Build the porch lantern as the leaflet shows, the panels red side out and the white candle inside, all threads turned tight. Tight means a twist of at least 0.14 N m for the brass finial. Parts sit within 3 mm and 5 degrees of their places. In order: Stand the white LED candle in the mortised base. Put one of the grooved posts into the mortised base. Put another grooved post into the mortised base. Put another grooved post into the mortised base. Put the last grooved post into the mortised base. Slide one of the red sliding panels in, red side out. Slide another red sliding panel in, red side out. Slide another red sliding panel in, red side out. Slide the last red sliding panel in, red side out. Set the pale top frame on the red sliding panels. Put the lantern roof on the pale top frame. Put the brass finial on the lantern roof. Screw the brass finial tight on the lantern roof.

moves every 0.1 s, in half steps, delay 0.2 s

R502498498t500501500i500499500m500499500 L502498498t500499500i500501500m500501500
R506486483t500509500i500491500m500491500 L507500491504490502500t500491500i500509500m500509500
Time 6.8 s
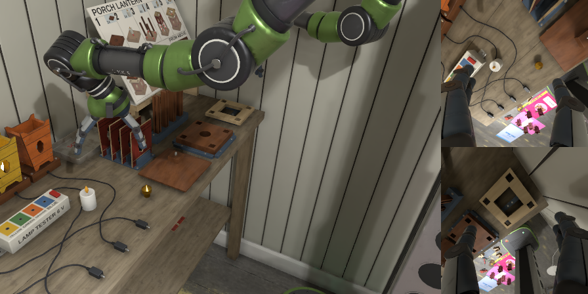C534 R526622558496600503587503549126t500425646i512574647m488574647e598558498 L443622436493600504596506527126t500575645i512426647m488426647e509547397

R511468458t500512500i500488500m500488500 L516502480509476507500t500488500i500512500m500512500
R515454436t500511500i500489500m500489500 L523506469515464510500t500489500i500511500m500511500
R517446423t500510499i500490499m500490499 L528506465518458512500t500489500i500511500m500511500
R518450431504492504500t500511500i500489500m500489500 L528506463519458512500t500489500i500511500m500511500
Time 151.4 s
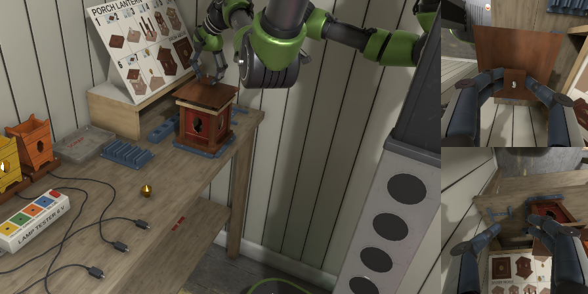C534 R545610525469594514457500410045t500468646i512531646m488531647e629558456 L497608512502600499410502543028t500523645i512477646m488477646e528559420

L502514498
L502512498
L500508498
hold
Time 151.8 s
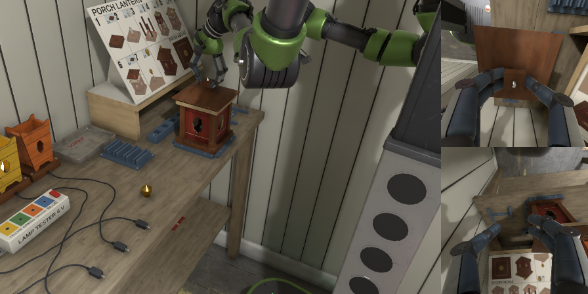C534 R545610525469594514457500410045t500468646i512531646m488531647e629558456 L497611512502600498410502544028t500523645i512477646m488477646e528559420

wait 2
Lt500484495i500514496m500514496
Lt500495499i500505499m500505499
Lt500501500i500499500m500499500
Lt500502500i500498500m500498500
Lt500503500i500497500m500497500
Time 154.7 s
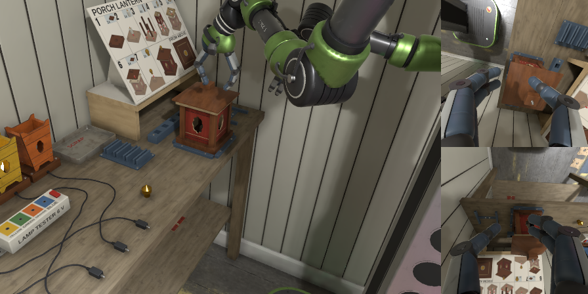C534 R548609510467594510471500404045t500468646i512531646m488531647e639559455 L502601490502600499405502530046t500532645i512469647m488469647e544558406

hold
hold
hold
hold
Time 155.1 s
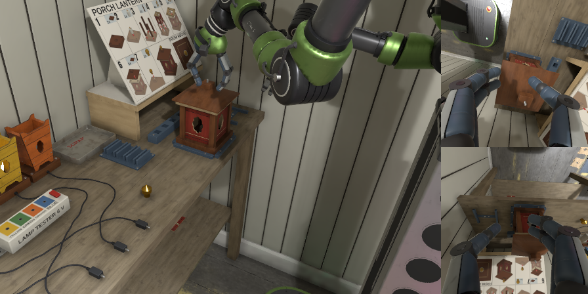C534 R546610511467594510471500404045t500468646i512531646m488531647e640558454 L501602491502600499405502530046t500532645i512469647m488469647e545559405

hold
hold
hold
L504498496500498500500i500501500m500501500
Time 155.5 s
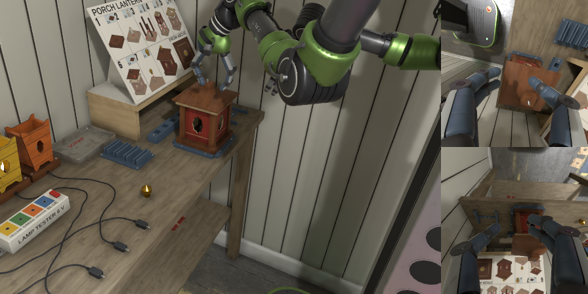C534 R547610511467594510471500404045t500468646i512531646m488531647e639558454 L501602491502600499405502530046t500532645i512469647m488469647e544559405

L501502488500484500500t500499500i500502500m500502500
L494508483500468500500t500495499i500505499m500505499
L486514480500456500500t500499500i500501500m500501500
L484516480502452500500t500495499i500504499m500504499
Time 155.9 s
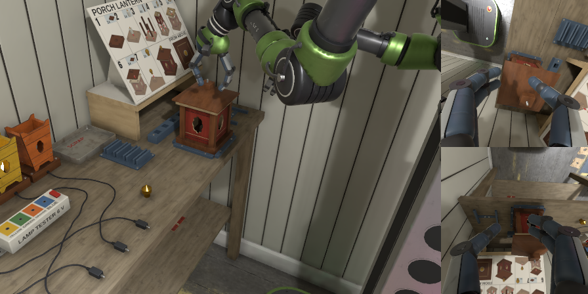C534 R547610511467594510471500404045t500468646i512531646m488531647e639558454 L501602490502600499403503525044t500532645i512470647m488470647e544559406

L483518478500450502500t500501501i500499500m500499500
L485516478500450502500
L487516477500450500500t500502501
L487514477500452500500
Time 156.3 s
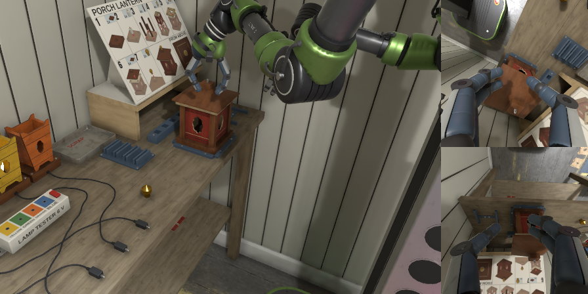C534 R546610511467594510471500404045t500468646i512531646m488531647e639558454 L498605487503600500400502497039t500529645i512473646m488473646e543558407

L487514477500452500500
L487516477500452500500
L485516478500450500500
L485516478500450500500
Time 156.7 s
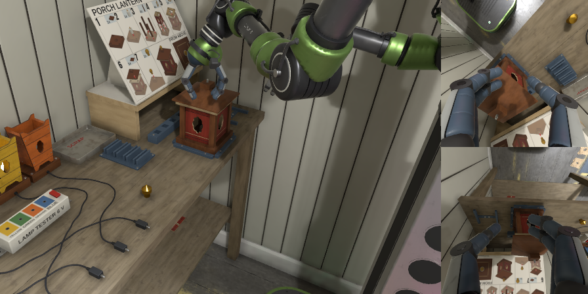C534 R547610511467594510471500404045t500468646i512531646m488531647e639558454 L496608483502600501405503468041t500530645i512472646m488472646e542557408

L487516477500452500500
L487516477500452502500
L487516477500452500500
L485516478500450500500
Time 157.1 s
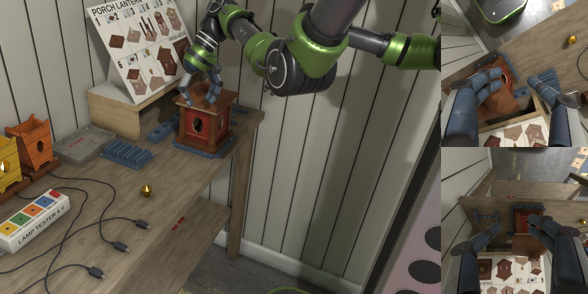C534 R547610511467594510471500404045t500468646i512531646m488531647e639558454 L493611480502600502418503442041t500530645i512472646m488472646e540556410

L485516478504452502500
L485516476508454503500
L485516474515456506500
L487518473519456508500
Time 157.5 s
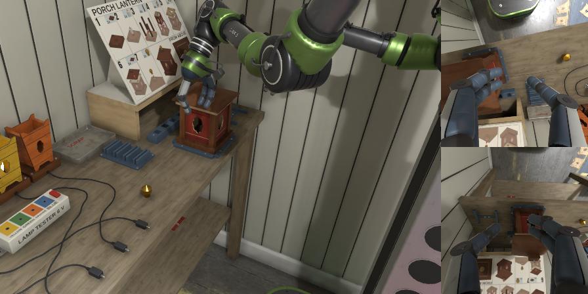C534 R547610511467594510471500404045t500468646i512531646m488531647e639558454 L490614477501600504438503421041t500530645i512472646m488472646e537555410

L487518471521458508500
L487518473523458505500
L487518473523456503500
L487516475520456502500
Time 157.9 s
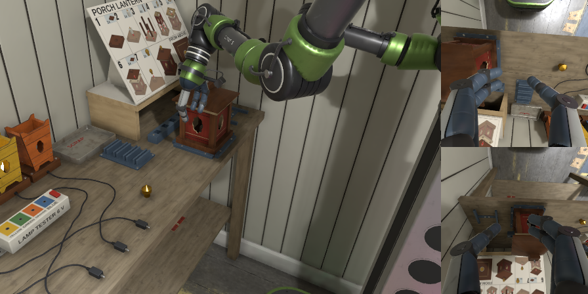C534 R547610511467594510471500404045t500468646i512531646m488531647e639558454 L487617473494599514460510409041t500530645i512472646m488472646e538558404

L487518477518454502500
L487516477518454500500
L489516477518454498500
L490514479516454496500
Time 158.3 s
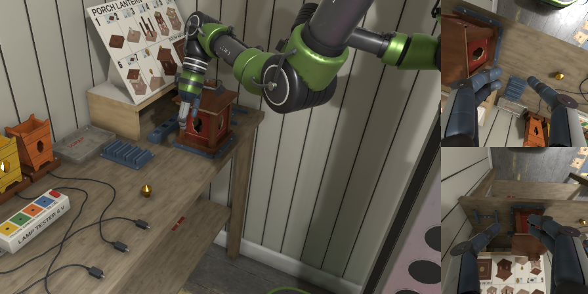C534 R547610511467594510471500404045t500468646i512531646m488531647e639558454 L485620469488596523485522403041t500530645i512472646m488472646e539560399

L490514479516454496500
L490514481513454494500
L490514481513454494500
L488512481511454493500
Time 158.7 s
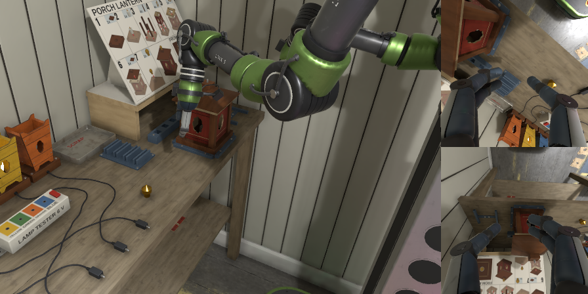C534 R547610511467594510471500404045t500468646i512531646m488531647e639558454 L483623466483594529512531406041t500530645i512472646m488472646e539561395

L488514481509452493500
L490514481509452491500
L490514481507452491500
L490512481507452489500
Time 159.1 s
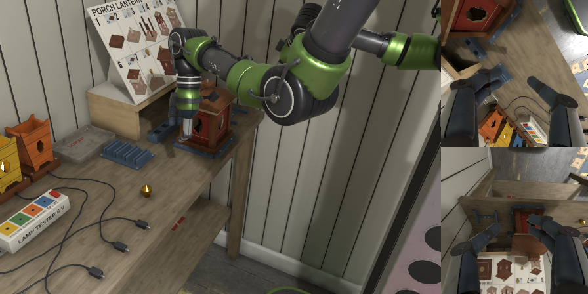C534 R547610511467594510471500404045t500468646i512531646m488531647e639558454 L480626463478593529539536415041t500530645i512472646m488472646e538561394

L490512483505454487500
L490512483503454488500
L488514483501454488500
L488514483500452486500
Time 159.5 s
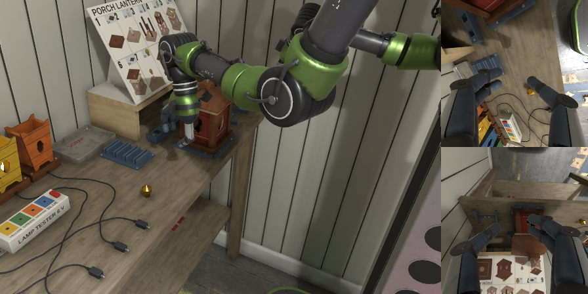C534 R547610511467594510471500404045t500468646i512531646m488531647e639558454 L478628460477594526563535431041t500530645i512472646m488472646e536561393

L488512483498454484500
L488512481498454482500
L488512481496456480500
L486514482494456481500
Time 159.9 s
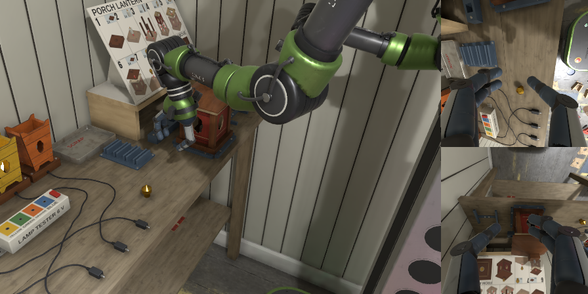C534 R547610511467594510471500404045t500468646i512531646m488531647e639558454 L476631458479596519583528451041t500530645i512472646m488472646e532560394

L486514482490458479500
L484514484487460477500
L486514484485462474500
L486514482485462474500
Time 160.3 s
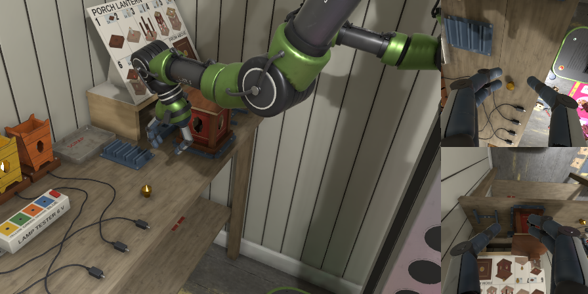C534 R547610511467594510471500404045t500468646i512531646m488531647e639558454 L473633455486599510595516474041t500530645i512472646m488472646e526557398

L486514480490460481500
L485514478495456491500
L487516477500452496500
L487516477500450500500
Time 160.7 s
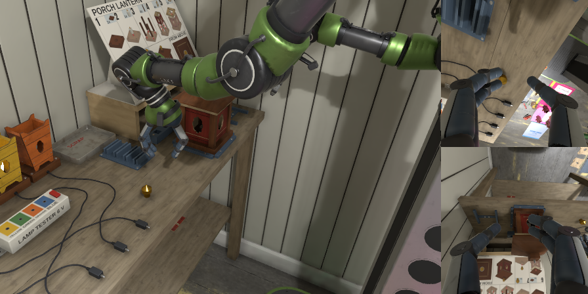C534 R546610511467594510471500404045t500468646i512531646m488531647e639558454 L471636452499600500600501496041t500530645i512472646m488472646e518552400

L488516479500450500500
L488516479500450500500
L488516479502452500500
L486516480502452500500
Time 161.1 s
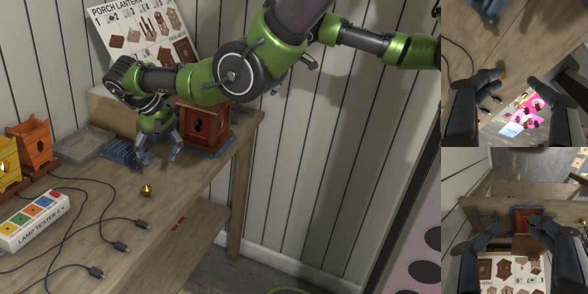C534 R547610511467594510471500404045t500468646i512531646m488531647e639558454 L468639448500600499597500525041t500530645i512472646m488472646e518554397

L485516478502452502500
L486516480500450502500
L488514479500450502500
L490516479500452500500
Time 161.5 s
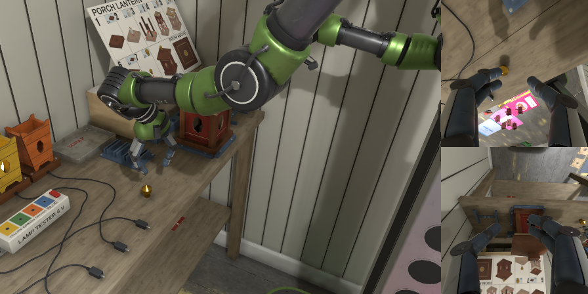C534 R546610511467594510471500404045t500468646i512531646m488531647e639558454 L466642445500600500586500552041t500530645i512472646m488472646e520556392

L490512481502458500500
L490512483502464500500
L492510485500468500500
L492510487500472502500
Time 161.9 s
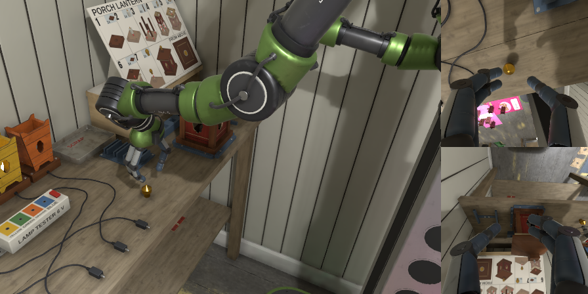C534 R547610511467594510471500404045t500468646i512531646m488531647e639558454 L463645442500600500568500573041t500530645i512472646m488472646e522558389

L495506493500480502500
hold
hold
L502498498
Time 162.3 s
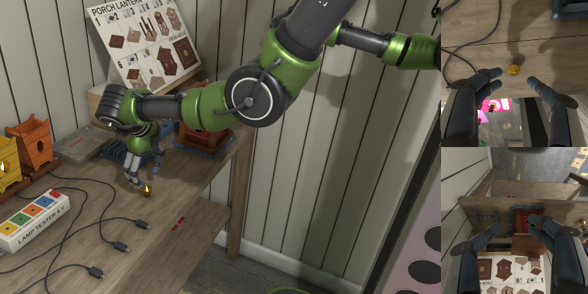C534 R547610511467594510471500404045t500468646i512531646m488531647e639558454 L462646440500600500556500583041t500530645i512472646m488472646e523559388

hold
hold
L504522500
L504544502
L504556502
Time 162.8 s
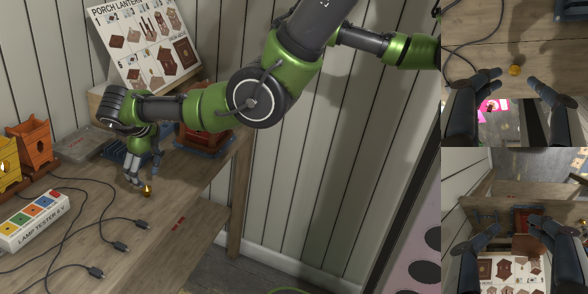C534 R547610511467594510471500404045t500468646i512531646m488531647e639558454 L462647440500600500556500583041t500530645i512472646m488472646e523559388

L502550500
L502532498500500500500
hold
hold
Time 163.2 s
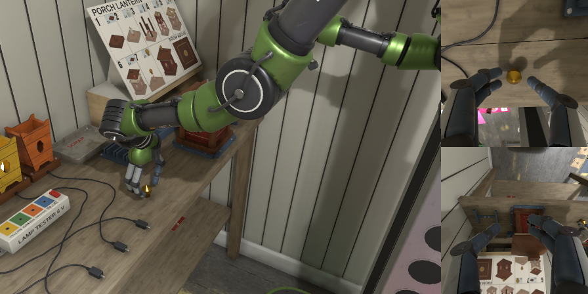C534 R546610511467594510471500404045t500468646i512531646m488531647e639558454 L462656440500600500556500583041t500530645i512472646m488472646e518556390

L502500500
hold
hold
hold
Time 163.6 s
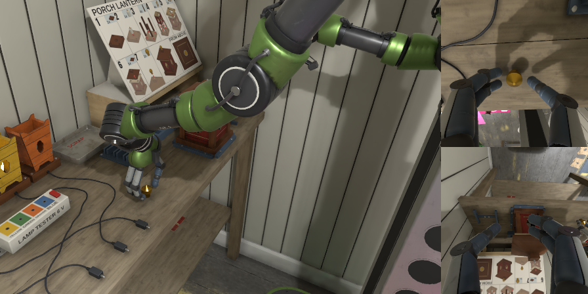C534 R547610511467594510471500404045t500468646i512531646m488531647e639558454 L462657440500600500556500583041t500530645i512472646m488472646e517555391

Lt500492500i500508500m500507500
Lt500488500i500511500m500511500
Lt500488500i500511500m500511500
Lt500499499i500501500m500500501
Lt500495498i500503499m500503499
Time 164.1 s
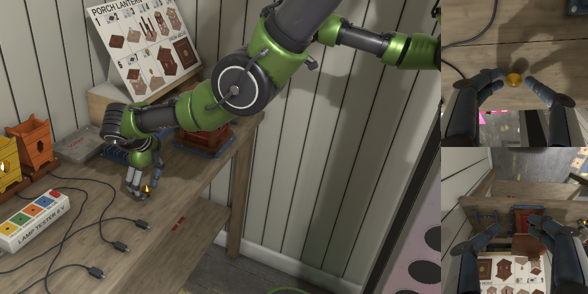C534 R546610511467594510471500404045t500468646i512531646m488531647e639558454 L462657440500600500556500583026t500522646i512479646m488479646e517555391

Lt500487495i500509497m500508497
Lt500479491i500516494m500516494
Li500517494
L502492500m500515495
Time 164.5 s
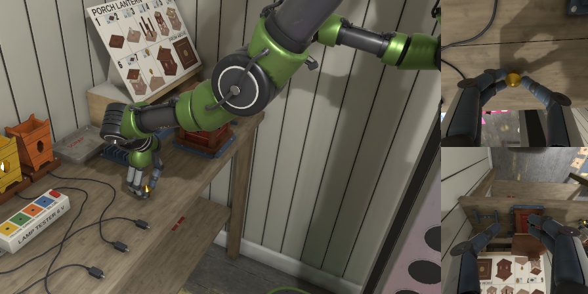C534 R547610511467594510471500404045t500468646i512531646m488531647e639558454 L462657440500600500556500583019t500517644i512481646m488482646e517555391

L502482500t500484493
L502466498i500517494
L502450498
L502448498
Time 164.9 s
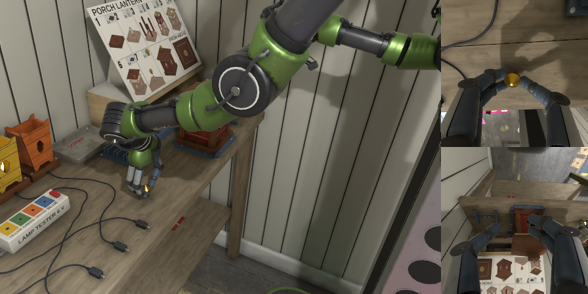C534 R546610511467594510471500404045t500468646i512531646m488531647e639558454 L462655440500600500556500583017t500516643i512481646m488482646e519556390

L502464498
hold
hold
hold
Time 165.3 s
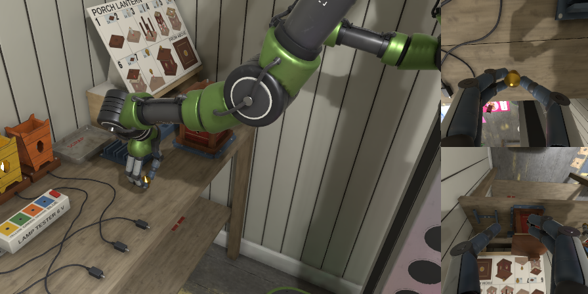C534 R547610511467594510471500404045t500468646i512531646m488531647e639558454 L462648440500600500556500583017t500516644i512481646m488482646e523558388

hold
L502498500
L502498502
hold
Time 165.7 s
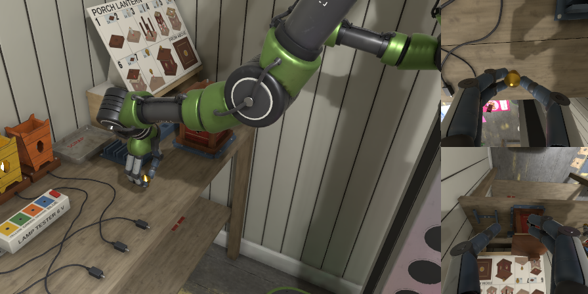C534 R546610511467594510471500404045t500468646i512531646m488531647e639558454 L462648440500600500556500583017t500516644i512481646m488482646e523558388

L502498502
hold
hold
hold
L517468528500494500500
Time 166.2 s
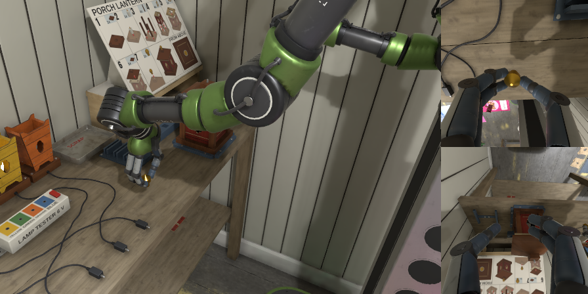C534 R547610511467594510471500404045t500468646i512531646m488531647e639558454 L462648440500600500556500583017t500516644i512481646m488482646e523558388

L531438557500486500500
L543414580500482500500
L546410587500480500500
L547412589500480500500
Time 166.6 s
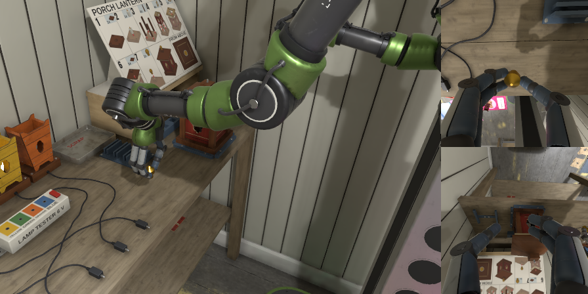C534 R546610511467594510471500404045t500468646i512531646m488531647e639558454 L466640448500600500551500586017t500516644i512481646m488482646e527560388

L547414591500478500500
L547418593502478500500
L549420595502478500500
L550424599502480500500
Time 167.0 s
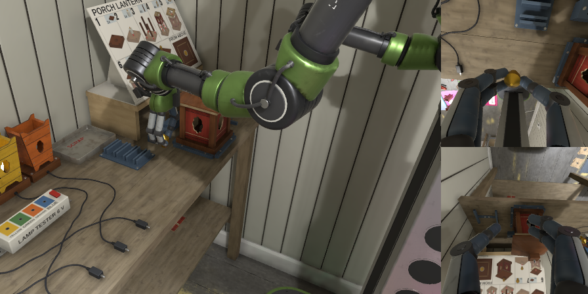C534 R547610511467594510471500404045t500468646i512531646m488531647e639558454 L474625463500600499539501592017t500516644i512481646m488482646e532561391

L550426599500480500500
L550430603500480500500
L552434605502480500500
L553442607502480500500
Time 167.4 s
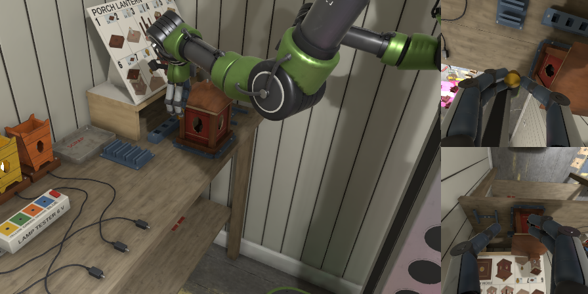C534 R547610511467594510471500404045t500468646i512531646m488531647e639558454 L482613481500600499528501596017t500516644i512481646m488482646e533559398

L553448609502480500500
L551456607502480500500t500485494i500518493m500515494
L550462603502480500500
L544472587500484500500
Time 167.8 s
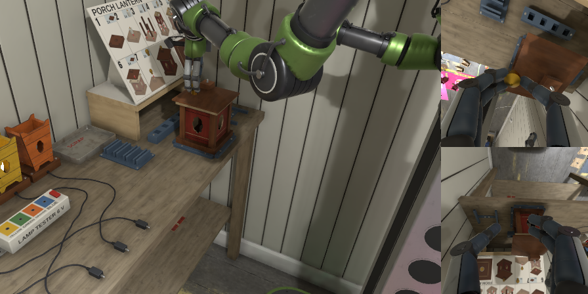C534 R547610511467594510471500404045t500468646i512531646m488531647e639558454 L491604499500600500516500599017t500516644i512481646m488483646e533555408

L537480572500486500500
L523490544
hold
hold
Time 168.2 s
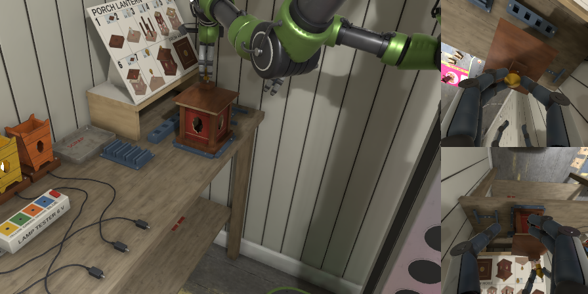C534 R547610511467594510471500404045t500468646i512531646m488531647e639558454 L498600513500600499507501600017t500516644i512482646m488483646e534550418

hold
hold
hold
hold
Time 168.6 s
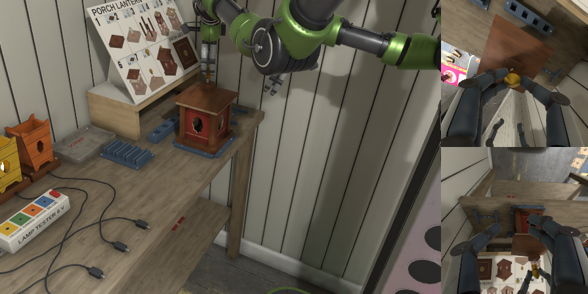C534 R547610511467594510471500404045t500468646i512531646m488531647e639558454 L498600513500600500507500600017t500516644i512482646m488483646e534550418

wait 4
L499496494
hold
hold
hold
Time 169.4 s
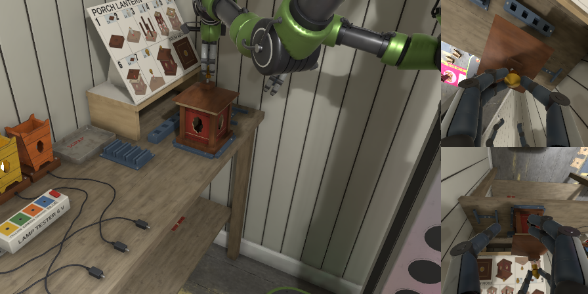C534 R547610511467594510471500404045t500468646i512531646m488531647e639558454 L498600513500600500507500600017t500516644i512482646m488483646e534550418

L499500494
L499502492
L499504492
L499504494
L500504496
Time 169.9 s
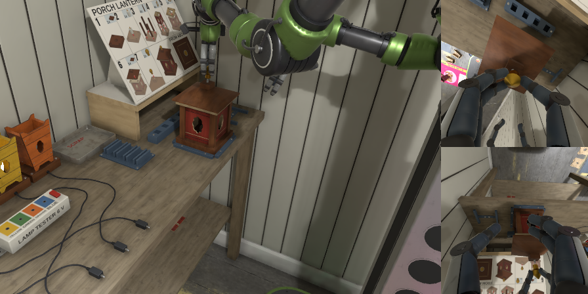C534 R547610511467594510471500404045t500468646i512531646m488531647e639558454 L498601513500600500507500600017t500516644i512482646m488483646e534550417

L502506496
L502508498
L502510498
L502508498
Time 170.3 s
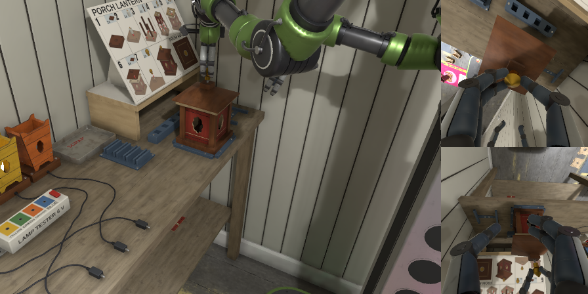C534 R547610511467594510471500404045t500468646i512531646m488531647e639558454 L498602512500600500507500600017t500516644i512482646m488483646e534551417

L502504496500502502500
L502500496500520502500
L502500496500544500500
L502502496500578500500
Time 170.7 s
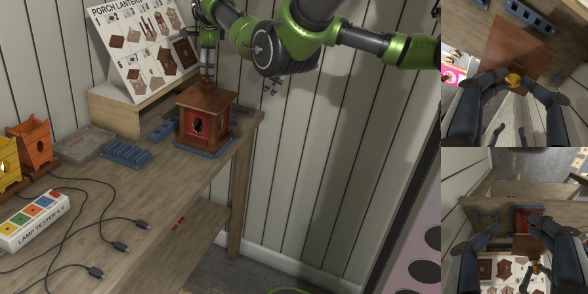C534 R547610511467594510471500404045t500468646i512531646m488531647e639558454 L498603512500600500508500600017t500517644i512482646m488484645e534550417

L502502496500604498500
L501502494500620498500m500513495
L501502494502626498500
L499502494502628498500
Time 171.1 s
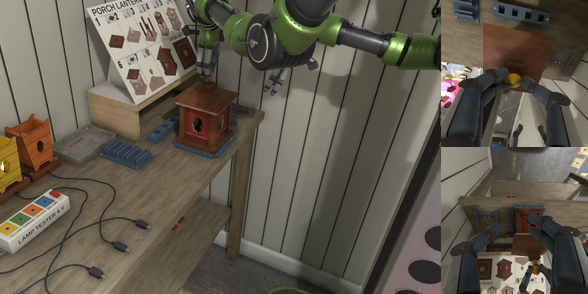C534 R547610511467594510471500404045t500468646i512531646m488531647e639558454 L498603512499600499552501586017t500517644i512483645m488484645e529545422

L499500494500626498500
L502500496500608498500
L502500496498584498500
L503500494500550498500
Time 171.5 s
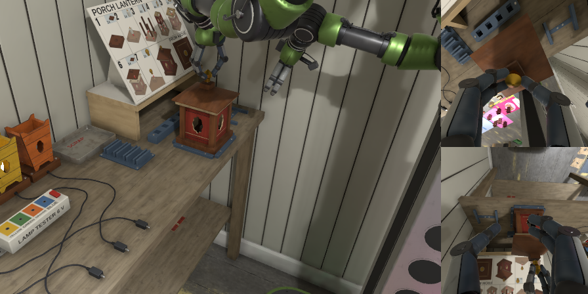C534 R547610511467594510471500404045t500468646i512531646m488531647e639558454 L498603512499600500596501528017t500517644i512483645m488484645e522533433

hold
L501500494500508500500
hold
hold
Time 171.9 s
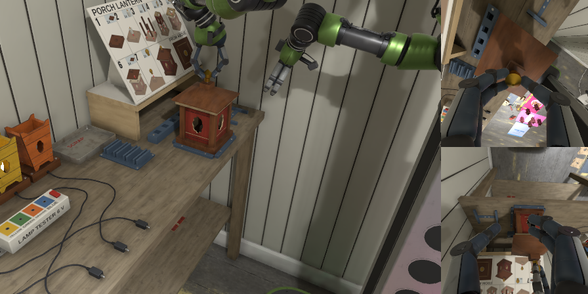C534 R547610511467594510471500404045t500468646i512531646m488531647e639558454 L498603512500600501600500499017t500517644i512483645m488484645e520527437

L502500496
hold
hold
Lt500491497i500508497m500506498
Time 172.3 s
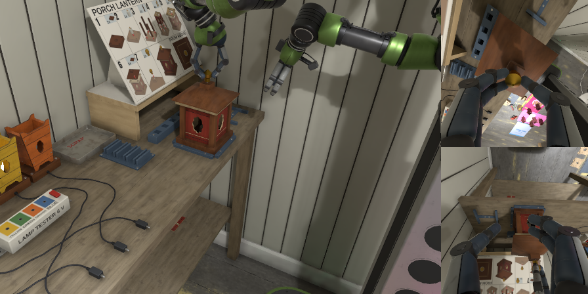C534 R547610511467594510471500404045t500468646i512531646m488531647e639558454 L498603512500600500600500499017t500517644i512483645m488484645e520526438

Lt500499500i500501500m500501500
Lt500501500i500499500m500499500
Lt500503500i500498500m500498500
Lt500504500i500497500m500496500
Lt500507500i500494500m500493500
L502498498500500500500i500493501m500493501
Lt500505501i500495501
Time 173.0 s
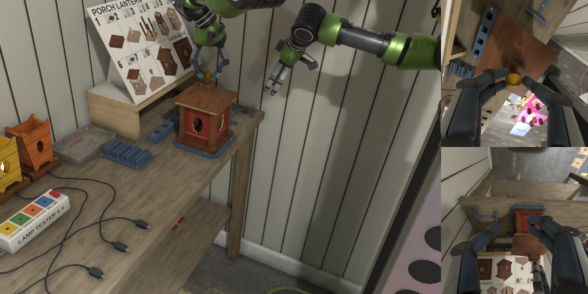C534 R547610511467594510471500404045t500468646i512531646m488531647e639558454 L498604512500600500600500499027t500523645i512478646m488479645e520526438

Lm500497501
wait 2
Lm500499500
L500496498500488502500
L500494498499468508500
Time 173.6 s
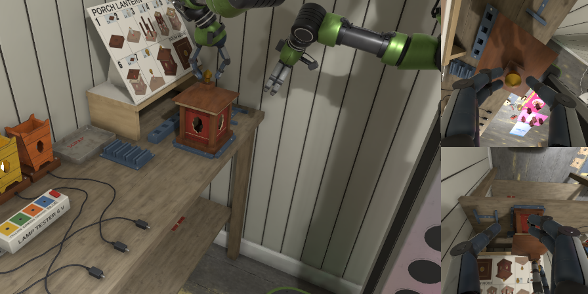C534 R547610511467594510471500404045t500468646i512531646m488531647e639558454 L498604512500600500600500499037t500528646i512474647m488474647e520526438

L500494500496440517500
L504496500493410523500
L506496501489388527500
L506498501485376528500
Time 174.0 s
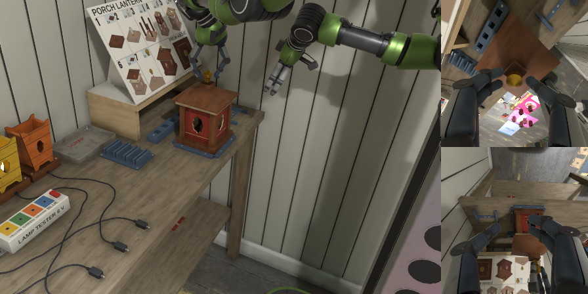C534 R547610511467594510471500404045t500468646i512531646m488531647e639558454 L497603512492600496596509528037t500528646i512474647m488473647e524534433

L502498504481372524500
L500500504476372521500
L498500504478384515500
L500500504479404510500
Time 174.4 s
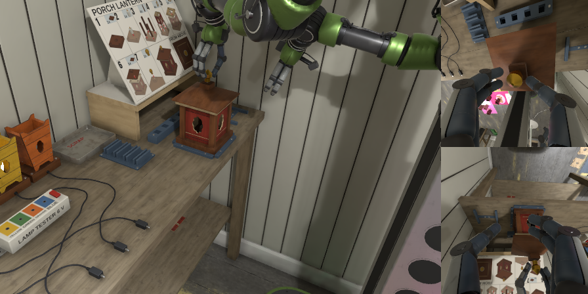C534 R547610511467594510471500404045t500468646i512531646m488531647e639558454 L497603512487596476550527582037t500528646i512473647m488473647e530538432

L500498502487434506500
L502496500492464503500
hold
hold
